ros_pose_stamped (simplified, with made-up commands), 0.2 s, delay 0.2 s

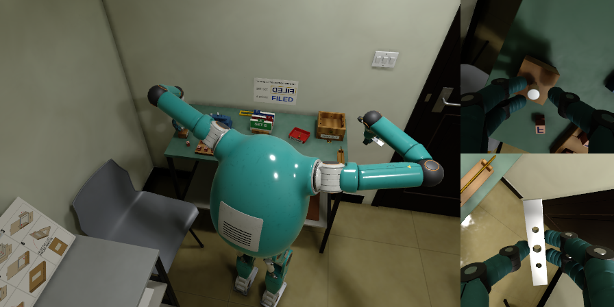R 501 -322 225, 55 -11 -83, 74 -40 55, 13, tips 0 -16 145, 12 14 147, -12 15 147. L 295 657 66, -1 0 -100, 70 -72 0, 23, tips 0 21 146, 12 -20 147, -12 -20 147. Base. Camera -775 -342 1257, 60 38 -70, 50 -86 -4
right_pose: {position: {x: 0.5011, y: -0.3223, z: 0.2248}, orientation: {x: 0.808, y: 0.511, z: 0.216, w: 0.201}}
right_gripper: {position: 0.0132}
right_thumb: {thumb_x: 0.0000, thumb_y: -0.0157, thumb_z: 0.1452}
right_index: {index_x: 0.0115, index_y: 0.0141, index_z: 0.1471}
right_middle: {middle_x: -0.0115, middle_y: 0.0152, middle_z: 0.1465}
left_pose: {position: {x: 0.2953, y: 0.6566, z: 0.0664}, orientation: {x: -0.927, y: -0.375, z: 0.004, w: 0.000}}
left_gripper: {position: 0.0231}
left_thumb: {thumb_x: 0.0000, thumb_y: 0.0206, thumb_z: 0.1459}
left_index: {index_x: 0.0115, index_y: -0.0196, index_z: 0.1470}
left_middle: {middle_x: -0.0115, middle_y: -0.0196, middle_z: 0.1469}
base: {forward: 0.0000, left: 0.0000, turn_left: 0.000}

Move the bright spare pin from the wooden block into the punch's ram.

right_pose: {position: {x: 0.5008, y: -0.3225, z: 0.2250}, orientation: {x: 0.808, y: 0.510, z: 0.216, w: 0.201}}
right_gripper: {position: 0.0003}
right_thumb: {thumb_x: 0.0000, thumb_y: -0.0064, thumb_z: 0.1415}
right_index: {index_x: 0.0115, index_y: 0.0050, index_z: 0.1439}
right_middle: {middle_x: -0.0115, middle_y: 0.0081, middle_z: 0.1441}
left_pose: {position: {x: 0.2951, y: 0.6565, z: 0.0669}, orientation: {x: -0.927, y: -0.375, z: 0.003, w: 0.001}}
left_gripper: {position: 0.0100}
left_thumb: {thumb_x: 0.0000, thumb_y: 0.0137, thumb_z: 0.1459}
left_index: {index_x: 0.0115, index_y: -0.0126, index_z: 0.1470}
left_middle: {middle_x: -0.0115, middle_y: -0.0136, middle_z: 0.1469}
base: {forward: 0.0000, left: -0.0001, turn_left: 0.000}
